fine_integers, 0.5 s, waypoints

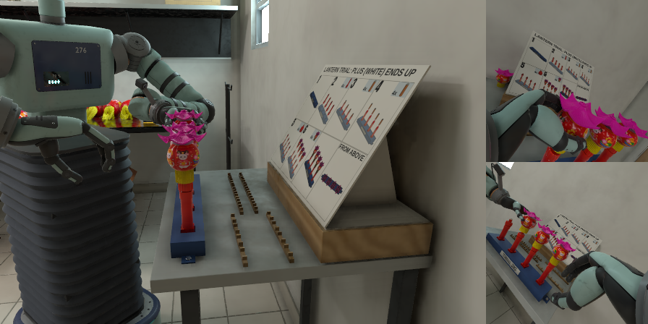R 622 -247 957, -2 45 -89, 47 79 39, 30, tips 13 18 105, 18 60 105, 4 61 105. L 523 36 968, 72 -63 -28, -66 -75 -1, 51, tips 13 -8 105, 18 -70 106, 3 -71 106. Base. Camera 1096 -492 1107, -58 76 -28, 79 61 0
62202,-24742,95746,-7090,-28493,-6696,3049,1303,1755,10454,1806,6047,10535,391,6083,10541,52334,3628,96815,20765,-7923,15664,5067,1264,-754,10483,1768,-7031,10567,286,-7129,10554,0,0,0

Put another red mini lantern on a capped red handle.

62223,-24762,95722,-7090,-28491,-6695,3031,1312,1705,10458,1805,5995,10535,393,6041,10537,52275,3627,96204,20799,-7943,15726,3612,1301,-1935,10431,1708,-6321,10539,339,-6612,10501,3,-3,-1
